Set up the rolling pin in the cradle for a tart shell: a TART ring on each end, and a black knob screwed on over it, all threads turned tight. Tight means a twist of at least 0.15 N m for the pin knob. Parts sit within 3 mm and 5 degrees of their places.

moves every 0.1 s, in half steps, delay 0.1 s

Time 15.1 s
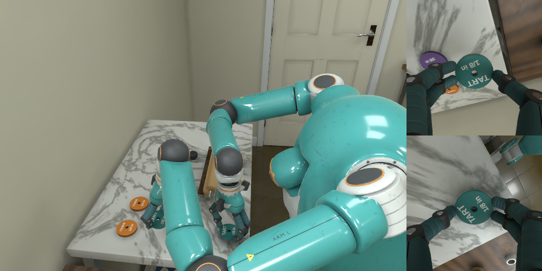C531 R513671409500600498576499435049t500466645i512532646m488531646e512617485 L463655405473595512444495417049t500534645i512467646m488468646e499617328

R498420498483500521500
R498420498481500525500
R498430498481500523500
R498450498486500516500
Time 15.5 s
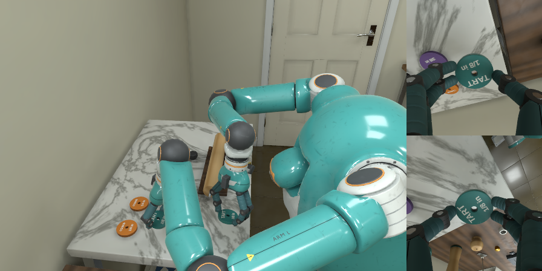C531 R512654408485598486576502435049t500466645i512532646m488531646e512609489 L463655405473595512444495417049t500534645i512467646m488468646e499616328

R498470498491500509500
R500486498
hold
hold
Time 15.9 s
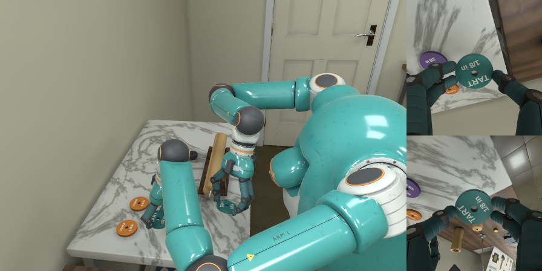C531 R511646408477595479576504435049t500466645i512532646m488531646e512606492 L463656405473595512444495417049t500534645i512467646m488468646e499617328

hold
B500498500
B501495500
B502490500
B502484501
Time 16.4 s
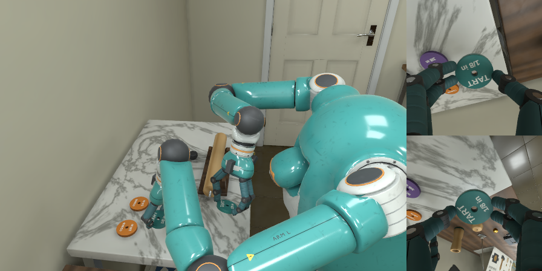C531 R511646409477595479576504435049t500466645i512532646m488531646e512606493 L463656405473595512444495417049t500534645i512467646m488468646e499617329

B503479501
B504475501
B505472501
B505469501
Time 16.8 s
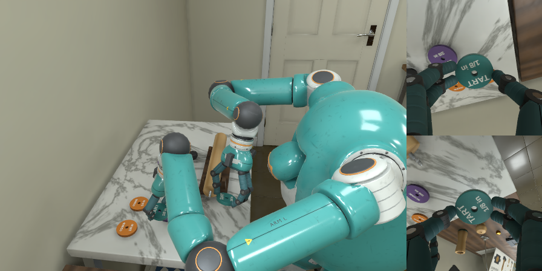C531 R511646417477595479576504435049t500466645i512532646m488531646e512606501 L463655414473595512444495417049t500534645i512467646m488468646e499617338

B505467501
B505465501
B506463501
B506462501
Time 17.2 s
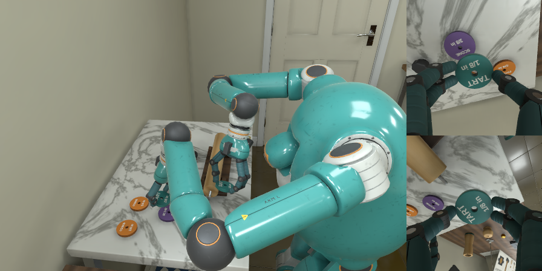C531 R511646431477595479576504435049t500466645i512532646m488531646e511606515 L463656428473595512444495417049t500534645i512467646m488468646e500617352

B506463501
B506464501
B505466501
B505467502
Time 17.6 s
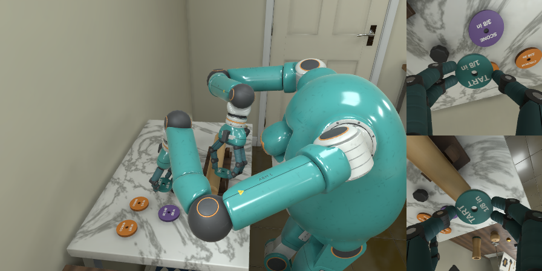C531 R511646448477595479576504435049t500466645i512532646m488531646e511606531 L463656444473596512445495417049t500534645i512467646m488468646e499617368

R500500500 B505470501
B504473501
B503478501
B503482501
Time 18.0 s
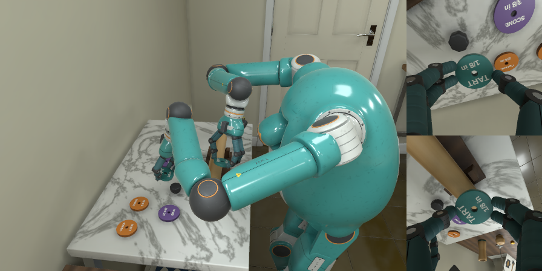C531 R511647461477595479577504436049t500466645i512532646m488531646e510606545 L463656457473596512445495417049t500534645i512467646m488468646e500617381

B502487500
B501491500
hold
hold
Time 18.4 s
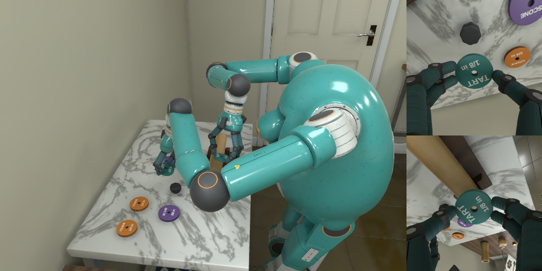C531 R511647467477595479577504436049t500466645i512532646m488531646e510606551 L463656463473596512445495417049t500534645i512467646m488468646e500617387

hold
hold
hold
hold
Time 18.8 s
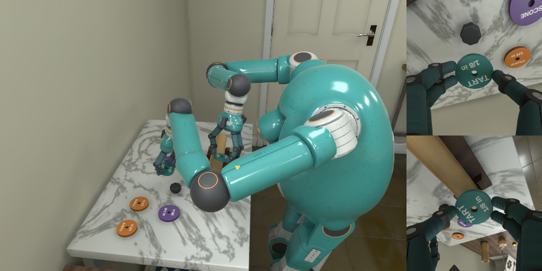C531 R511647467477595479577504436049t500466645i512532646m488531646e510606551 L463656463473595512445495417049t500534645i512467646m488468646e500617387

hold
hold
R495486505491508493500 L504498487508496497500
R485468512482516486500 L511494474520490495500
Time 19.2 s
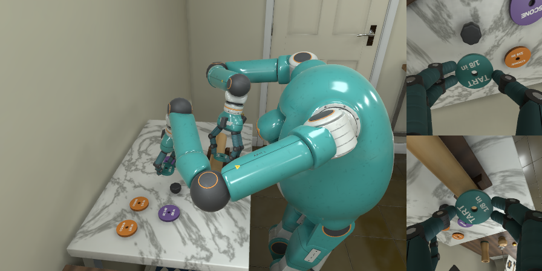C531 R511646467478595478576503436049t500466645i512532646m488531646e510606551 L463655463473595512445495417049t500534645i512467646m488468646e500617387

R475444522468528474500 L522492451533480490500
R466426531458540461500 L529490431546472484500
R461426552453544454500 L536490421555470476500
R461434570455542452500 L539490416559470472500
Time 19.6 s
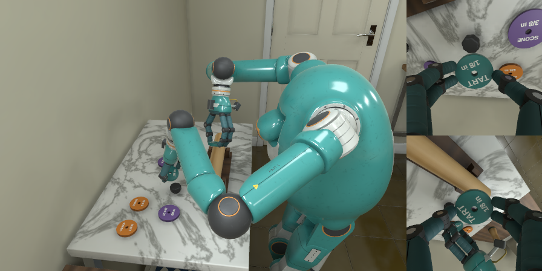C531 R505633472491591458556470423049t500466645i512532646m488531646e514608562 L468654452478591535460524411049t500534645i512467646m488468646e510620371

R467452587457538451500 L542494420556470468500
R473466599459534451500 L542496424556472464500
R482482605463530452500 L545502427553476459500
R491494610465528452500 L545506429552478455500
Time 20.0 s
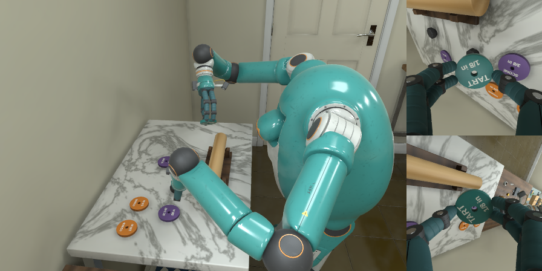C531 R499624491506573432516432428049t500466645i512532646m488531646e527617582 L477652436487574566490566425049t500534645i512467646m488468646e535624349

R501506609467526452500 L547510433552482453500
R507514608467524452500 L550512439550486451500
R514522605469522452500 L546512449550490449500
R520532602469522448500 L535514463547494445500e540556515
